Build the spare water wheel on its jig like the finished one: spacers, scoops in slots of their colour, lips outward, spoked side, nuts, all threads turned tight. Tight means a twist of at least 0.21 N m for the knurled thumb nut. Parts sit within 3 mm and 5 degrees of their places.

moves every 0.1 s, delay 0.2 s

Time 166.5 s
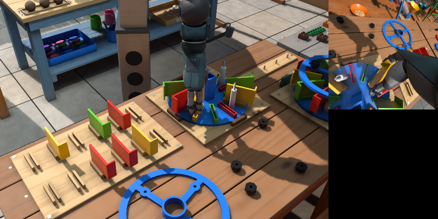C539 R522646445522592534475538411087t515496625i521598626m504598625e512510497

R500506499
R500505500
R500503500
R499501501
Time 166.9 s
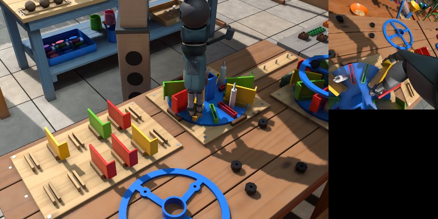C539 R522648445522592534475539411087t515496625i521598626m504598625e512511496

R497501501
R497502501
R498502501
R499502500
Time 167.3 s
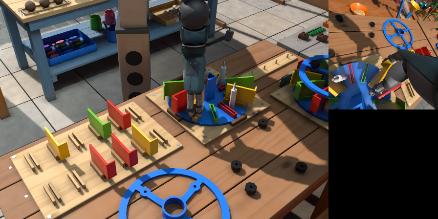C539 R522648445521592533475538411087t516496625i522598626m504597625e511512496

R499503498
R499503497
R499503497t501519502i499487501m500497501
R500502498
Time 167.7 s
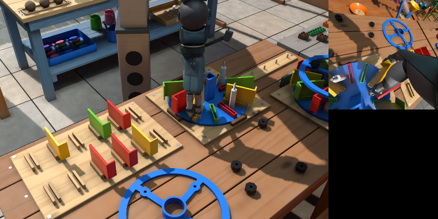C539 R521648445521592533475538411087t516495625i522598626m504597625e511512496

hold
R500501500
R500502500i499486502m500495500
R501504500
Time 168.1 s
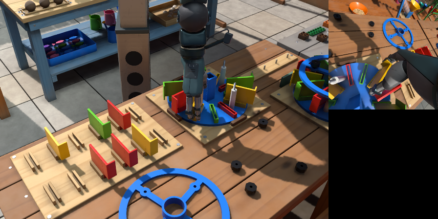C539 R521649444521592534474538411086t516497625i521598626m504598626e511513495

R501505501499500500500
R500505503496500500500
R500504504493501499500
R500503505492501499500
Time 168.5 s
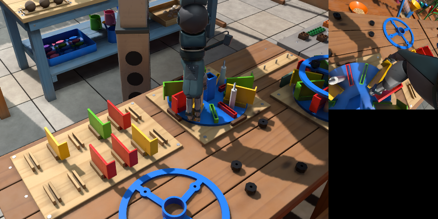C539 R521651444521592533474538411086t516497625i520598626m504598626e511514494

R500503504494500500500
hold
Rt499517502
hold
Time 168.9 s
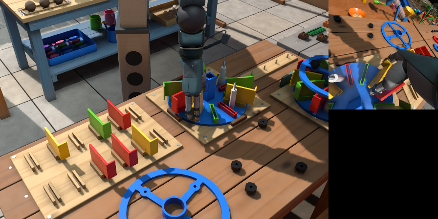C539 R521652446522595524474529408086t517497625i521598626m504598626e511513494

Rt499514502i500488502m500496500
Rt500506501i500495501m500498500
Rt501500500i500501500m500501500
Rt500498500i500503500m500503500
Rt500497499i500504499m500505500
hold
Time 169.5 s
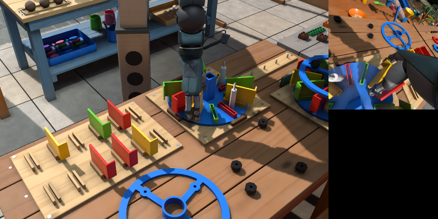C539 R521652446522595524474529408089t517495625i521600626m504599626e511513494

Rt500499500i500501500m500502500
hold
hold
hold
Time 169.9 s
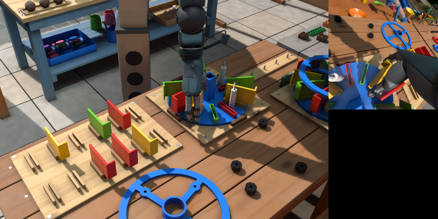C539 R521653446522595524474529408096t517492624i521603625m504603626e511513494

hold
R500498500
R500495500
R500485500
R500474500t499499500i500501500m500501500
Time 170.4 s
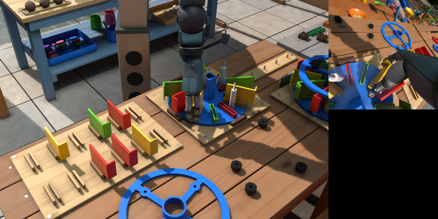C539 R521652446522595524474529408096t517492624i521603625m504603626e511513494

R502463497500499500500t499498500
R504457494500498501500
R510462486501493502500m500501499
R516473477501489503500
